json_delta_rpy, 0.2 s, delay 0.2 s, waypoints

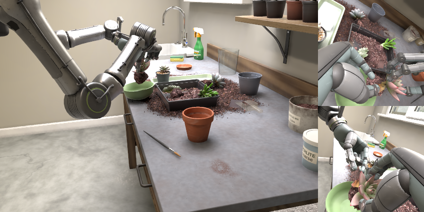R 655 -181 176, 18 43 -88, 89 32 34, 47, tips 19 19 148, 28 79 149, 8 89 149, -12 51 67, -26 49 61. L 695 -113 174, -59 -67 -44, -80 46 38, 5, tips 18 -39 148, 19 -72 149, 7 -52 89, -12 -48 78, -26 -47 71. Camera -209 -1045 451, 70 62 -36, 66 -75 -4

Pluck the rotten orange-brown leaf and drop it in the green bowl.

{"right": {"position": {"x": 0.1, "y": -0.3, "z": 0.2}, "rotation": {"roll": 0.1, "pitch": 0.2, "yaw": -0.7}, "grip": 0.28, "thumb": {"thumb_x": 0.0, "thumb_y": 9.5, "thumb_z": -0.9}, "index": {"index_x": -0.7, "index_y": -5.1, "index_z": -1.6}, "middle": {"middle_x": 0.2, "middle_y": -5.3, "middle_z": -0.9}, "ring": {"ring_x": -0.1, "ring_y": 0.3, "ring_z": -0.4}, "little": {"little_x": 0.5, "little_y": 0.0, "little_z": 0.1}}, "left": {"position": {"x": -13.9, "y": -16.6, "z": -14.1}, "rotation": {"roll": -2.1, "pitch": 0.5, "yaw": 1.0}, "grip": 0.05, "thumb": {"thumb_x": -0.4, "thumb_y": 0.6, "thumb_z": 0.1}, "index": {"index_x": -0.6, "index_y": -0.7, "index_z": 0.4}, "middle": {"middle_x": -0.1, "middle_y": -0.3, "middle_z": -0.3}, "ring": {"ring_x": -0.8, "ring_y": 0.4, "ring_z": 0.6}, "little": {"little_x": 0.5, "little_y": -0.1, "little_z": -0.3}}}
